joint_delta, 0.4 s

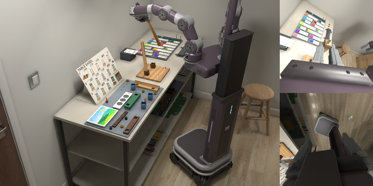R joints 47 6 25 123 0 34 7, 227 -365 1065, -11 12 -99, -81 -58 2, 94. L joints 19 29 35 41 -121 -81 -80, 605 179 1262, 30 -79 -53, -79 -52 33, 19. Torso joints 819. Base. Camera -1256 1584 2112, 68 -48 -56, -58 -81 0

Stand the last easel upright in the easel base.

R499500500500500500501500 L459550477460382543470481 B500500500
